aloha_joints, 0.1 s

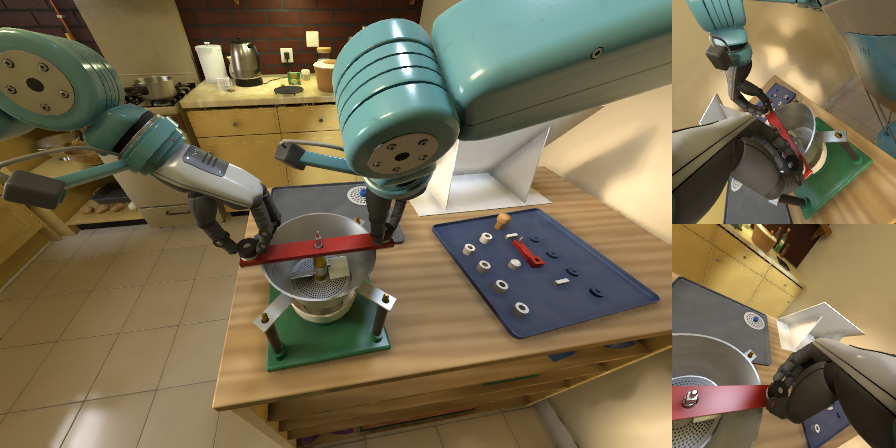R joints 145 15 -109 117 95 -87 122, 440 -60 1057, 0 0 -100, 89 -46 0, 21, tips 15 27 124, 24 63 125, 6 64 125. L joints 122 57 -91 122 118 -62 -16, 403 133 1058, 1 0 -100, -17 98 0, 20, tips 20 -27 124, 24 -64 126, 5 -60 124. Torso joints 240. Base. Camera 180 3 1300, 74 2 -67, 3 -100 0
[2.125, 0.998, -1.585, 2.129, 2.059, -1.083, -0.276, 0.21, 0.020, -0.027, 0.124, 0.024, -0.064, 0.126, 0.005, -0.060, 0.124, 2.525, 0.256, -1.900, 2.048, 1.652, -1.513, 2.137, 0.22, 0.015, 0.027, 0.124, 0.024, 0.063, 0.125, 0.006, 0.064, 0.125, 0.240, 0.000, 0.000, 0.000]

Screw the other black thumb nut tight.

[2.124, 0.996, -1.583, 2.130, 2.070, -1.089, -0.286, 0.05, 0.009, -0.045, 0.118, 0.022, -0.050, 0.121, 0.006, -0.057, 0.122, 2.527, 0.257, -1.899, 2.049, 1.652, -1.514, 2.138, 0.07, 0.016, 0.044, 0.119, 0.023, 0.056, 0.124, 0.006, 0.057, 0.123, 0.240, 0.000, 0.000, 0.000]
